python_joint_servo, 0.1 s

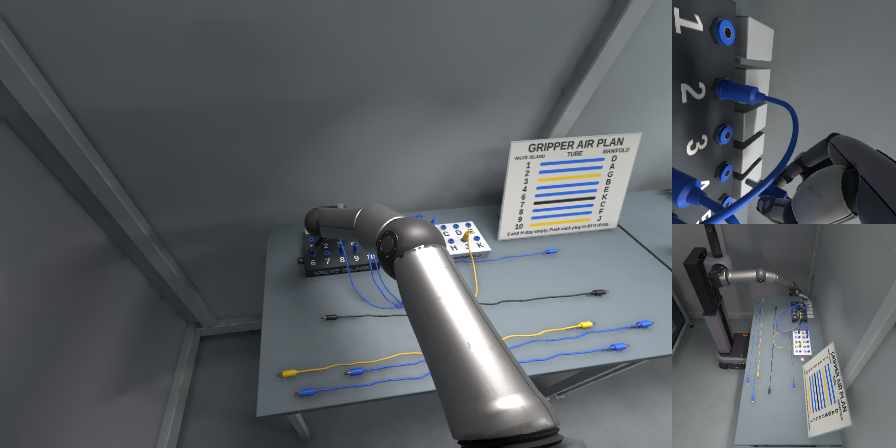R joints 98 -2 31 52 70 53 -127, 686 -118 101, 12 -71 -70, 98 17 -1, 4, tips 14 28 104, 13 50 105, 6 37 55, -8 35 49. Torso joints 824. Base. Camera 132 -10 678, 69 -7 -72, -11 -99 0
arm.servo_j([1.705, -0.036, 0.534, 0.913, 1.214, 0.918, -2.220])
arm.gripper.move(0.004)
arm.move_thumb(0.014, 0.028, 0.104)
arm.move_index(0.013, 0.050, 0.105)
arm.move_middle(0.006, 0.037, 0.055)
arm.move_ring(-0.008, 0.035, 0.049)
torso.move(0.824)
base.move(0.000, 0.000, 0.000)

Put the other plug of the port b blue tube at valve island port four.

arm.servo_j([1.626, -0.084, 0.515, 0.814, 1.216, 0.943, -2.264])
arm.gripper.move(0.000)
arm.move_thumb(0.014, 0.033, 0.103)
arm.move_index(0.013, 0.045, 0.104)
